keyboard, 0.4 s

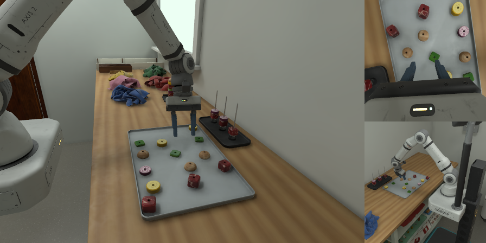R 21 335 637, 8 93 -36, -98 0 -20, 50. Base. Camera 412, 2 42 91, 100 -4 0

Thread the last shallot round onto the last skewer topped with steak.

> a48 f4 s54 e36
